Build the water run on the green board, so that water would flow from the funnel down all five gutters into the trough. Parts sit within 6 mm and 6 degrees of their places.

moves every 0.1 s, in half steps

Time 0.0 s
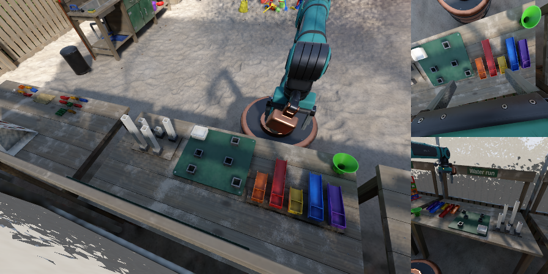C554 R555625352500600500591500460110

R502498502
R495500505
R484504511500500500493
R461510523
R436520539500500500493
R411528553498500502500
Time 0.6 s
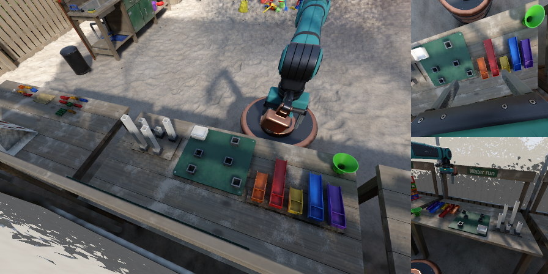C554 R552626353500600500591500460097

R393534564493500503493
R382540570489500504500
R377542573484498507493
R373544572482498511500
R373544572477498512493
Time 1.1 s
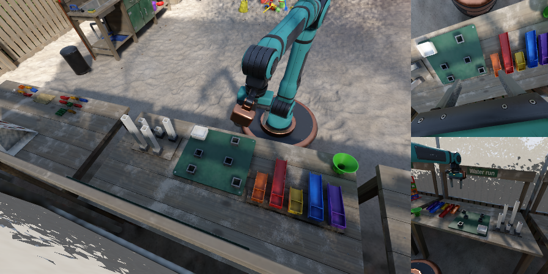C554 R527634366498600493592499460082

R373544572477498512500
R375542575475498512494
R375542575475498514500
R375542575475498514497
R375542575475498514500
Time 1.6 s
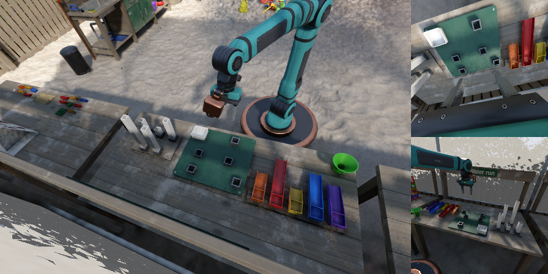C554 R503643380491597476592499462066

R375540575477498512500
R375542575477500512500
R374540577475500512500
R374540577475500512500
R376540577475498512500
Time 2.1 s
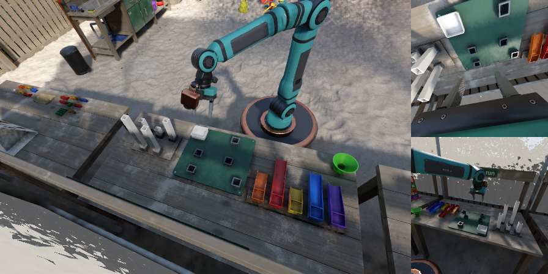C554 R478652394485591461593499463066

R376540575475498512500
R376540575475498512500
R377542573477500512500
R375546571480500511500
R376552565484500509500
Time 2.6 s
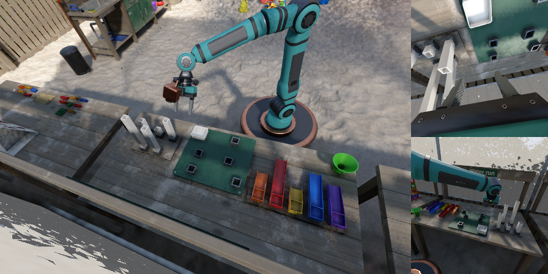C554 R453660408480582446593499464066

R380562557489500506500
R393568541
R411570520
R436562505
R461546493
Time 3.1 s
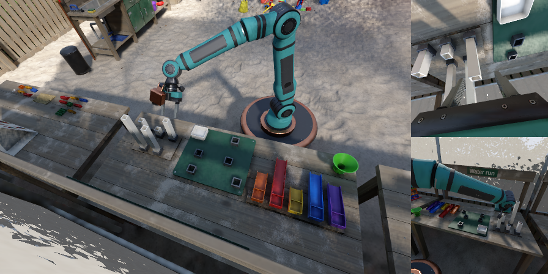C554 R433672415478579442593500464066

R481528491
hold
hold
hold
hold
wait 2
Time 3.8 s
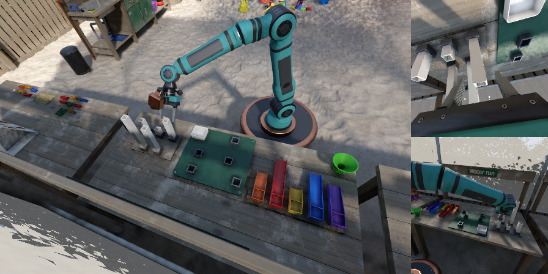C554 R430677413478579442593500464066

R504494501
hold
hold
hold
R502498500500500500484
R501504496
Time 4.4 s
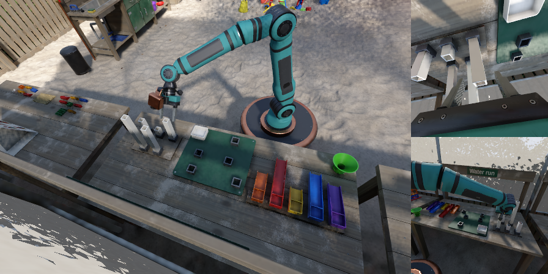C554 R430677413478579442593500464065

R498514489
R494530479
R491542472
R491540472
R494532479
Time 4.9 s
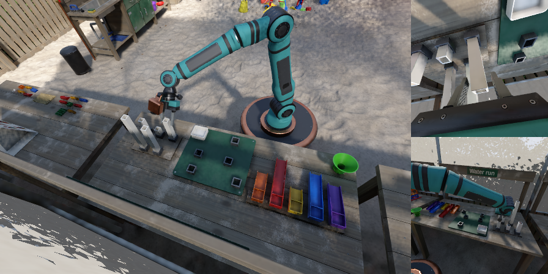C554 R428683409478579443593500464050

R497518485
hold
hold
R504498501500498500468
hold
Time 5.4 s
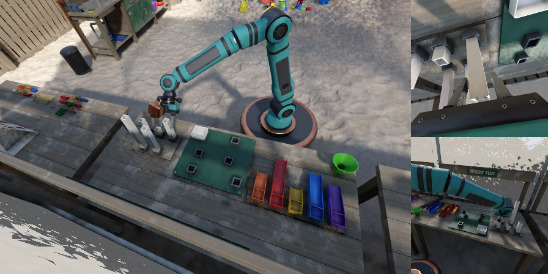C554 R428686408478579443593500464040

hold
R502496500
R502494500
R502486500
R502472500
R504454501
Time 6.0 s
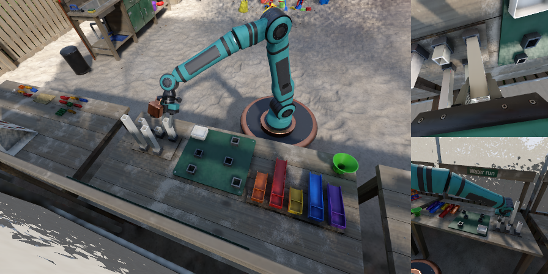C554 R428685408479579442594500465030

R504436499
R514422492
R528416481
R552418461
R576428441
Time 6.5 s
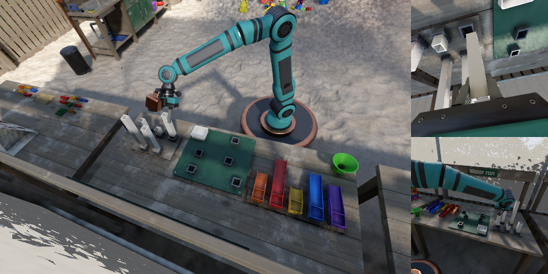C554 R431671405479579442594500465030

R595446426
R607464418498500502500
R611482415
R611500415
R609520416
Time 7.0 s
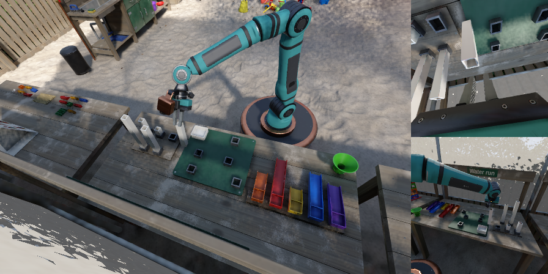C554 R450665390478578442594500465018

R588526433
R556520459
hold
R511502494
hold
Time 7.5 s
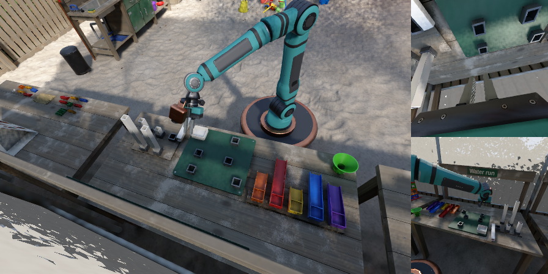C554 R461669381478578442594500465018

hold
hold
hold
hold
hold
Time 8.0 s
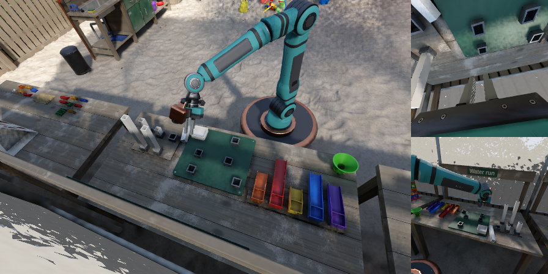C554 R462669381478578442594500465018

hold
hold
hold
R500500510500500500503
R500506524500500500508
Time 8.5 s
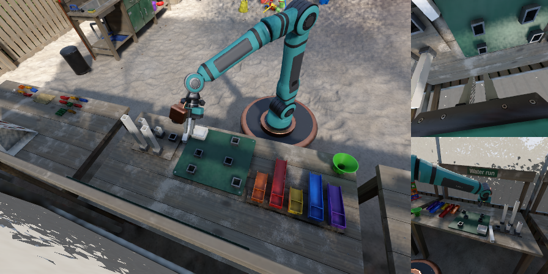C554 R461669381478578442594500465021

R497516550
R495526574500498500508
R492536598498494502500
R491542614498490502509
R493546627495486503500
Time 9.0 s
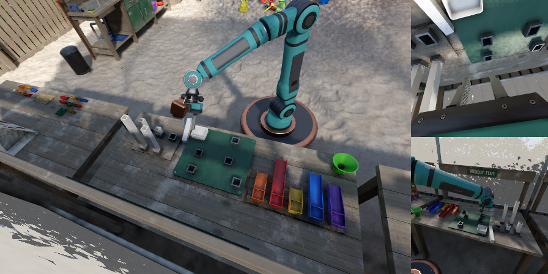C554 R460674395479578440594500467043

R494548631495482503507
R494548633494480501500
R494550631494480501500
R492552631496480501500
R493554629496482501500
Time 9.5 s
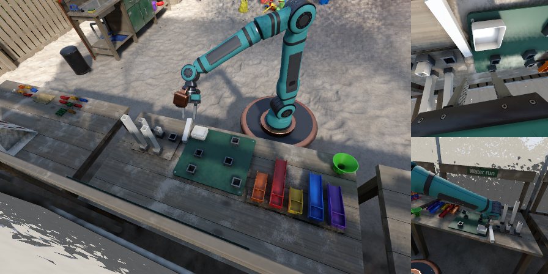C554 R458684421486575435598500479050

R493558629498486502500
R489564626498492500500
R487574616
R484584599
R485588568
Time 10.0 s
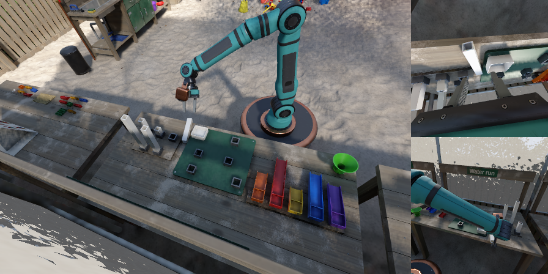C554 R455698444490574433599500485050

R487582538
R492564513
R494544499
R497524495
R501510496
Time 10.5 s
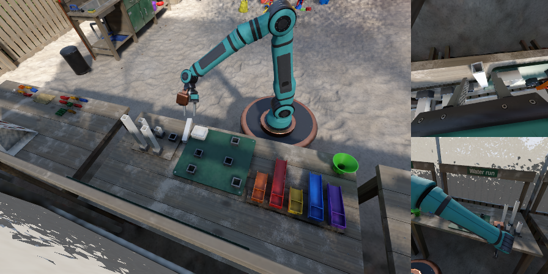C554 R452710448490574433599500485050

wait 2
R502496500
hold
R502498498
R501504494
R499512486
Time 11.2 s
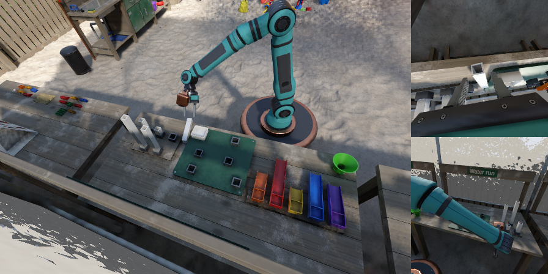C554 R452711447490574433599500485050

R497526473
R496536465502500500500
R496536465
R497528473
R499516484
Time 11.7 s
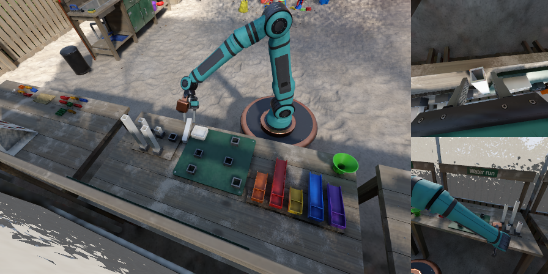C554 R451717442490575434599500485050

hold
hold
R502498500500500500468
hold
hold
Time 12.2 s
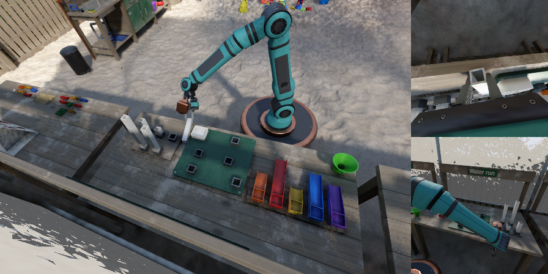C554 R451719441491575434599500486030

hold
R502494500
R502484500
R502470500500498500500
R502446498504496501500
R503424494508492499500
R506410487518484499500
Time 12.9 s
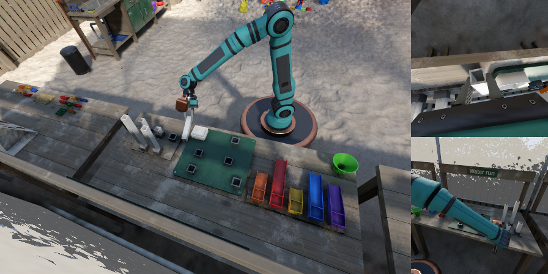C554 R451712440492576435599500487030

R508408481527476499500
R511416476533470498500
R513426474537468499500
R513432472538466501500
R513436472538466503500
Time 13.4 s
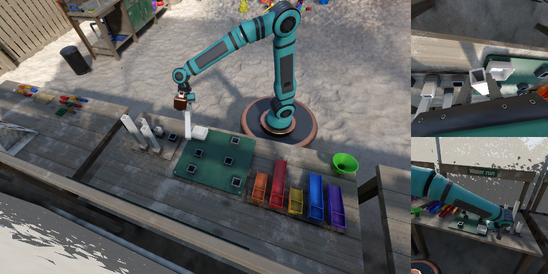C554 R453697436503588453600500506030

R514438468538466505500
R514440466537468507500
R515440464537468509500
R515440462537468509500
R515442462537466511500
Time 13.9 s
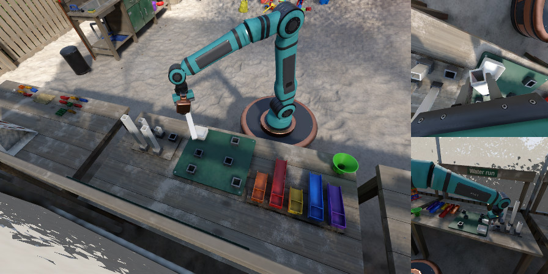C554 R456686429506597478596500528030

R515444460536466513500
R516446458536466515500
R517448454536466517500
R517448452535468519500
R515450450533468520500
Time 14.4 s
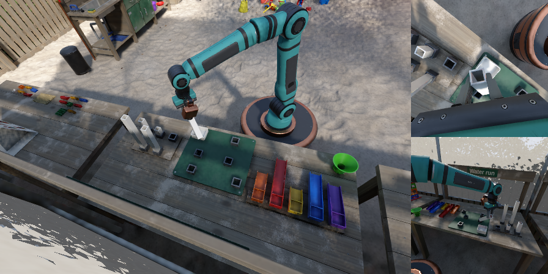C554 R458676421498600503587500550030

R515452450531468522500
R516454448530466524500
R516456446530466524500
R517458442530466526500
R515462440528466527500
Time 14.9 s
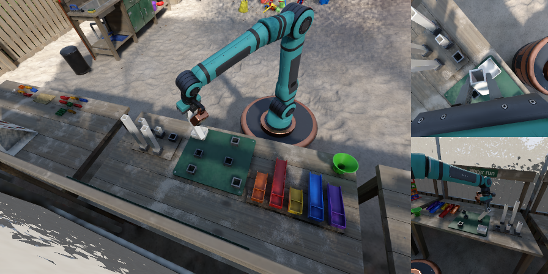C554 R461668411482596520575500566030

R515466438525466529500
R516472436525466529500
R517476432523466531500
R517484430523466533500
R517492428521466532500
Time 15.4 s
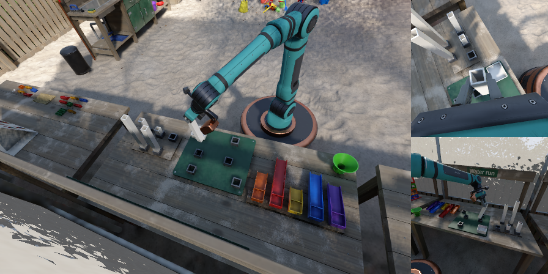C554 R464663397455584530556500583030

R518504426518466534500
R518516426516468533500
R517536432513472529500
R515548442510478522500
R510550459
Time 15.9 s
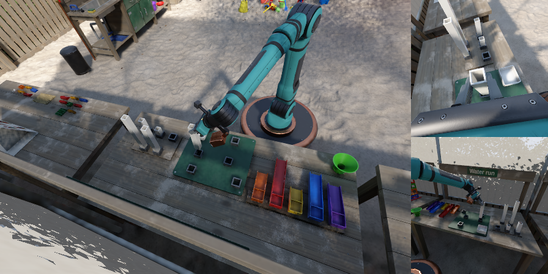C554 R467667384433569527538500592030

R506542477503492507500
hold
hold
R502502500
hold
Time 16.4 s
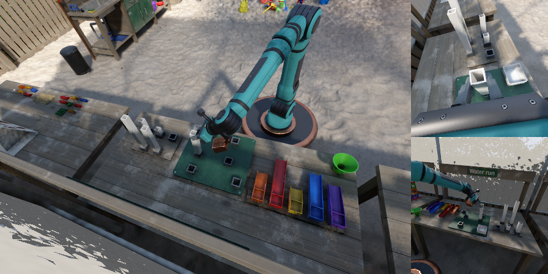C554 R467673381430567526535500594030

hold
hold
hold
R502500500502502502500
R502502500
R502508500
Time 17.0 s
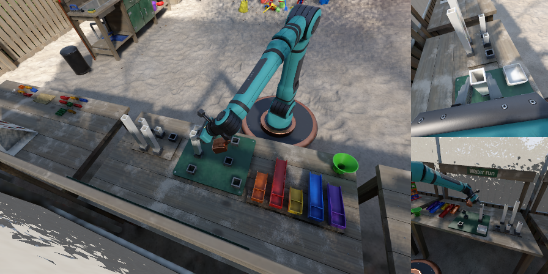C554 R467673380430567527536500593030

R502508502
R502510502502500500500
R504510503
R504512501
R502512500
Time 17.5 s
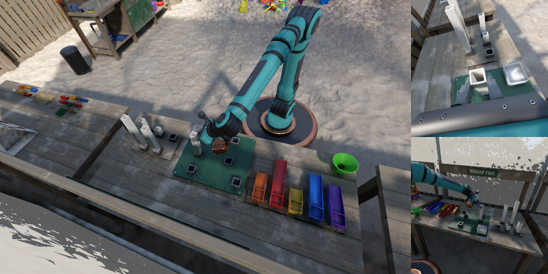C554 R467676381430566527536500593030

R502512500
R502510500
R504510503
R504510503
R502512502
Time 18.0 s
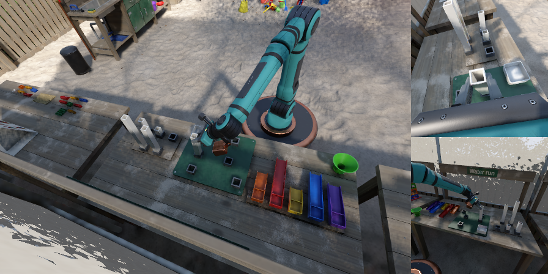C554 R467679381430566527536500593030

R502512500
R502512500
R502510500
hold
hold
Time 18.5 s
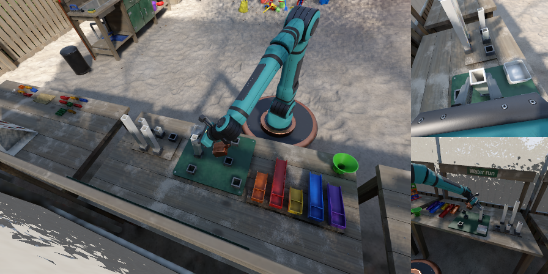C554 R467681381430566527536499593030

R504500503
hold
hold
R502498500
R502498500500502500520
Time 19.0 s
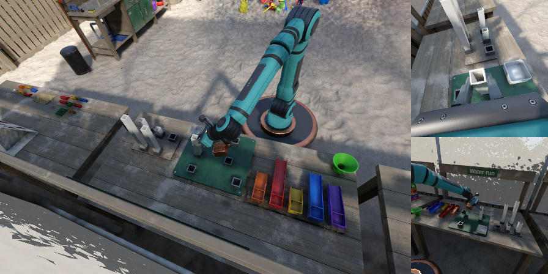C554 R467681381430566527536500593030

hold
hold
R502498500500500500500
R504496501
R511490498
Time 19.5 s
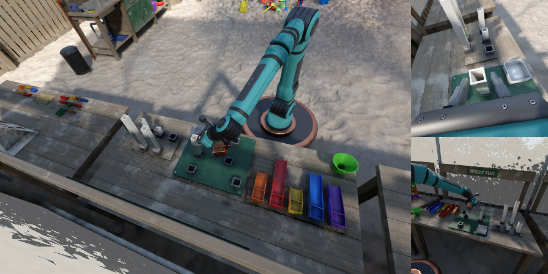C554 R467681380430566528536500593050

R521478496
R536458492500502498500
R548438493499504496500
R549422509494512489500
R537414531491522482500
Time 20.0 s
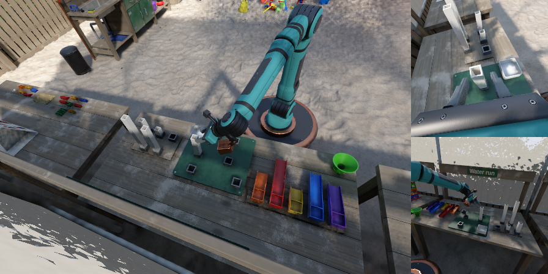C554 R474672380433569529539500592050

R517422550486530475500
R501438559485534473500
R486456565481536470500
R476472565481536470500
R466486565479538472500
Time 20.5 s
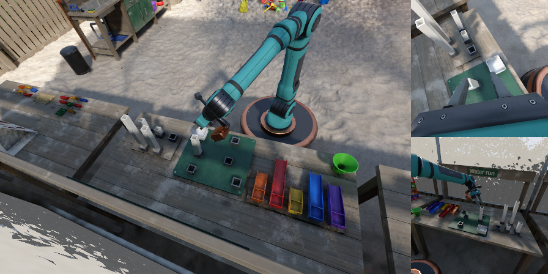C554 R473662392455583533559500581050

R460496562478538474500
R455504559476538475500
R453510555474538475500
R452516552474538477500
R450520550471538479500
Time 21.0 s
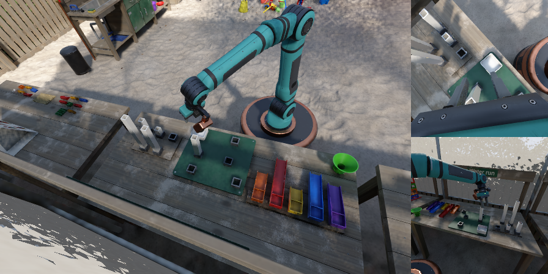C554 R463664402479594527578500563050

R449524548471538480500
R447524543471538482500
R448526541468538484500
R446528539468536484500
R444528539468536486500
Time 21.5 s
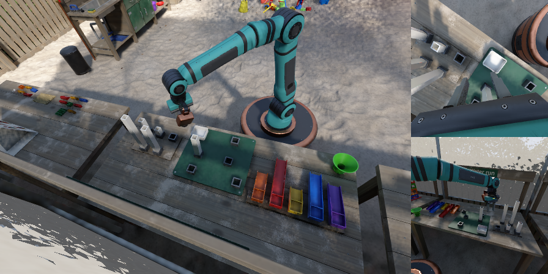C554 R453670410496599510591500541050

R444528539468538488500
R443530536465538490500
R443528534465538492500
R441530534465538494500
R439532534464538495500
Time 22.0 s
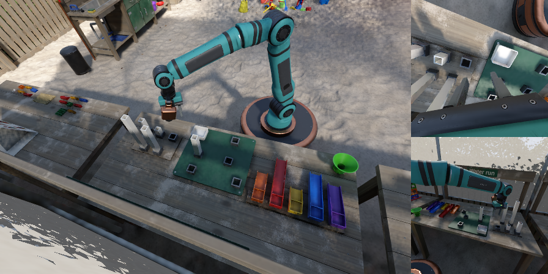C554 R441676417503599487599500516050

R437530531466538498500
R437532531465538500500
R436532529465536502500
R436534529465536504500
R434534527464538506500
